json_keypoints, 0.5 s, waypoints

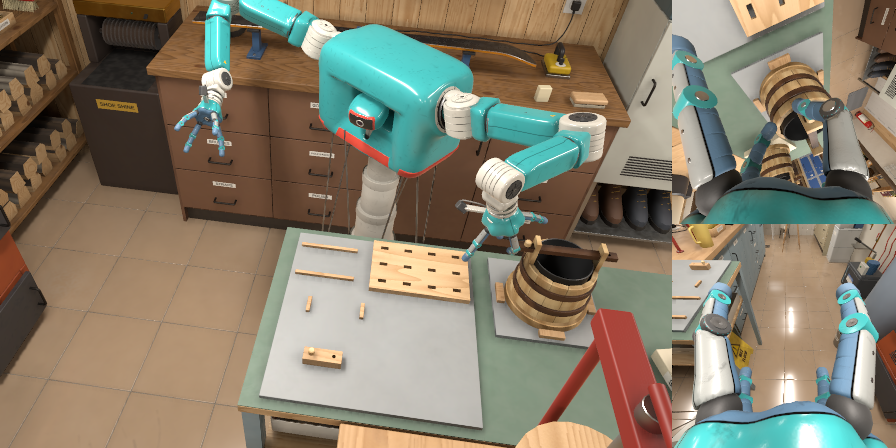R 522 -243 178, 72 60 -35, 27 -70 -66, 126, tips 0 -73 123, 73 0 123, 0 73 123, -73 0 123. L 268 576 231, -35 12 -93, -42 -91 4, 29, tips 0 21 123, 95 0 109, 0 -21 123, -95 0 109. Base. Camera 1151 890 1060, -53 -50 -69, -72 69 5
{"right": {"points": [435.5, -314.4, 219.7, 502.5, -191.1, 226.0, 541.4, -293.9, 129.8], "thumb": [0.0, -72.8, 123.5], "index": [72.6, 0.0, 123.1], "middle": [0.0, 72.9, 123.5], "ring": [-72.8, 0.0, 123.5]}, "left": {"points": [310.2, 562.0, 342.5, 258.2, 554.0, 232.0, 278.6, 598.1, 229.9], "thumb": [0.0, 21.1, 122.9], "index": [95.5, 0.0, 109.3], "middle": [0.0, -20.9, 123.2], "ring": [-95.3, 0.0, 108.9]}, "base": [0.0, 0.0, 0.000]}

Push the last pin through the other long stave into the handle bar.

{"right": {"points": [436.1, -315.0, 218.7, 502.8, -191.6, 226.1, 542.5, -293.7, 129.5], "thumb": [0.0, -71.9, 123.4], "index": [72.4, 0.0, 123.1], "middle": [0.0, 72.6, 123.8], "ring": [-72.7, 0.0, 123.5]}, "left": {"points": [407.4, 555.8, 306.2, 385.1, 511.3, 194.3, 361.4, 554.1, 192.7], "index": [96.3, 0.0, 108.4], "middle": [0.0, -20.7, 123.1], "ring": [-95.4, 0.0, 108.9]}, "base": [0.1, 0.0, 0.000]}
